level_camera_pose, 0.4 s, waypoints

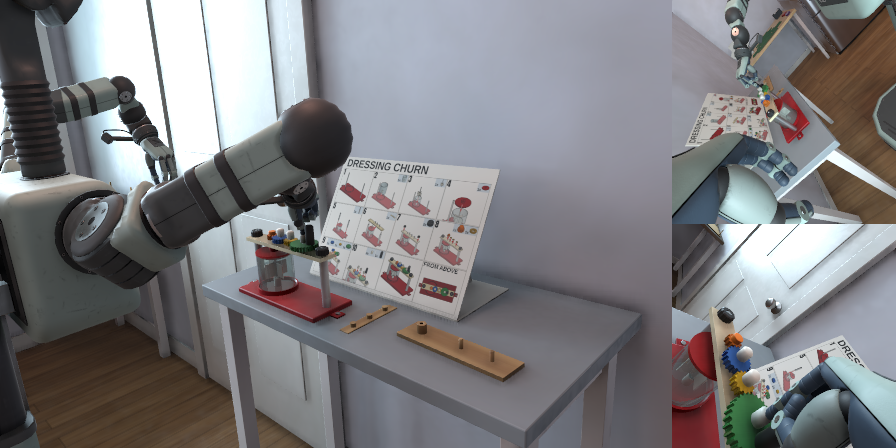R -87 303 1032, 3 96 28, 10 -28 96, 0, tips 18 37 67, 15 38 104, 5 37 63, -8 33 55. L -461 239 1334, 1 100 0, -81 0 59, 25, tips 13 -20 104, 20 -58 105, 5 -58 105, -8 -34 55. Base. Camera 469, -2 27 96, 100 7 0
R478576508503596528510472596000t500500500i500500500m500500500r500500500 L385560583501600500419500559025t500500500i500500500m500500500r500500500 B500500500

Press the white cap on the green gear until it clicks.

R478580507503596527510473596000t501500500i500502501r500500501 L385560584501600500419500559025t499500500i500501500
